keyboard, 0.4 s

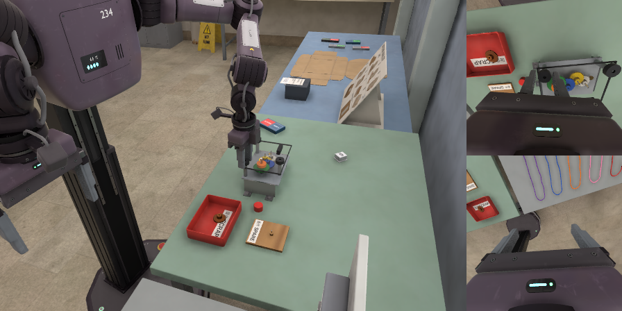R -281 351 358, 0 100 0, -53 0 -85, 110. L 7 602 826, 0 100 0, 51 0 86, 34. Base. Camera 711, -3 58 82, 100 5 0

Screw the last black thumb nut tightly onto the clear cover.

L> f1 w1 q3 x34
